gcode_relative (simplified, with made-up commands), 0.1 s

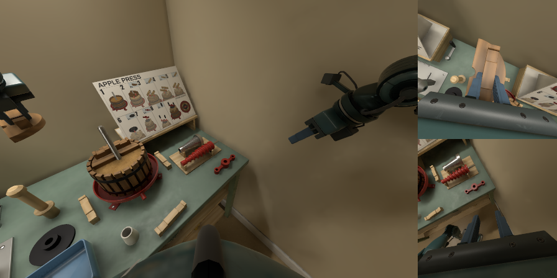R 427 -259 313, 43 24 -87, 49 -87 0, 35. L 460 545 357, 27 42 -86, 84 -54 0, 24. Base. Head 0 40. Camera 115 0 562, 77 0 -64, 0 -100 0

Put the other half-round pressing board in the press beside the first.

T2 G91 G1 X2.2 Y-19.2 Z15.5 A0.1 B0.1 C-6.0 S0.0
